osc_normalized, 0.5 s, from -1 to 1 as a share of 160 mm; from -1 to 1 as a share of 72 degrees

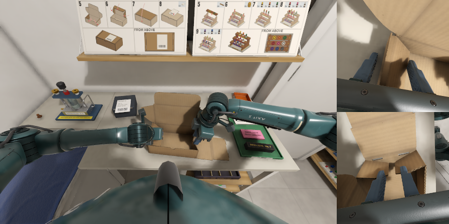R 408 -122 71, 2 16 -99, -100 10 -1, 29. L 454 65 42, 57 -15 -81, -10 -99 11, 57. Base. Head 0 46. Camera 107 0 545, 70 0 -72, 0 -100 0

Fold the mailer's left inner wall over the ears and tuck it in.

[0.000, 0.000, 0.000, 0.000, 0.000, 0.000, 0.47, 0.035, 0.051, -0.039, 0.080, -0.007, -0.012, 1.00, 0.000, 0.000, 0.000, 0.000, 0.000]
